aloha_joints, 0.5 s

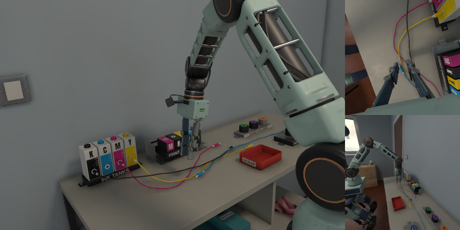R joints -2 32 -21 96 25 59 -119, 531 -70 97, 0 18 -98, 100 -2 0, 26. Torso joints 337. Base. Camera -146 447 496, 79 -54 -30, -58 -81 -6
[-0.038, 0.561, -0.369, 1.677, 0.433, 1.027, -2.074, 0.19, 0.337, 0.000, 0.000, 0.000]

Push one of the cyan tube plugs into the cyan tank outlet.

[0.063, 0.609, -0.338, 1.677, 0.402, 1.024, -2.391, 0.19, 0.337, 0.000, 0.000, 0.000]
